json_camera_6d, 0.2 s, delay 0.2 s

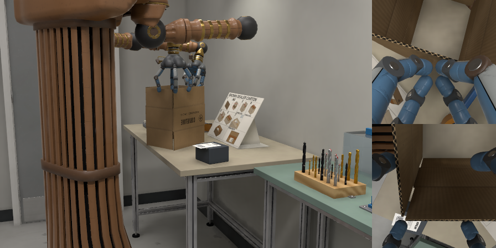R -63 -184 2072, 1 99 16, 99 -3 12, 132, tips 0 -76 179, 75 0 179, 0 76 179, -76 0 179. L 32 -214 2340, -21 90 -37, -88 -34 -33, 14, tips 0 17 179, 16 0 178, 0 -17 179, -17 0 178. Base. Camera 467, 0 -99 -16
{"right": {"position": [-0.063, -0.184, 2.072], "rotation": [-0.127, -0.154, 0.980, 0.992, -0.026, 0.124], "gripper": 0.132, "thumb": [0.000, -0.076, 0.179], "index": [0.075, 0.000, 0.179], "middle": [0.000, 0.076, 0.179], "ring": [-0.076, 0.000, 0.179]}, "left": {"position": [0.032, -0.214, 2.340], "rotation": [0.421, -0.255, -0.871, -0.881, -0.342, -0.326], "gripper": 0.014, "thumb": [0.000, 0.017, 0.179], "index": [0.016, 0.000, 0.178], "middle": [0.000, -0.017, 0.179], "ring": [-0.017, 0.000, 0.178]}, "base": [0.000, 0.000, 0.000]}

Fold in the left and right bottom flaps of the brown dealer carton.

{"right": {"position": [-0.040, -0.174, 2.113], "rotation": [-0.126, -0.159, 0.979, 0.992, -0.027, 0.123], "gripper": 0.132, "thumb": [0.000, -0.075, 0.179], "index": [0.076, 0.000, 0.179], "middle": [0.000, 0.076, 0.179], "ring": [-0.076, 0.000, 0.179]}, "left": {"position": [-0.001, -0.176, 2.306], "rotation": [0.443, -0.344, -0.828, -0.859, -0.427, -0.282], "gripper": 0.014, "thumb": [0.000, 0.017, 0.179], "index": [0.017, 0.000, 0.179], "middle": [0.000, -0.017, 0.179], "ring": [-0.017, 0.000, 0.179]}, "base": [0.000, 0.000, 0.000]}
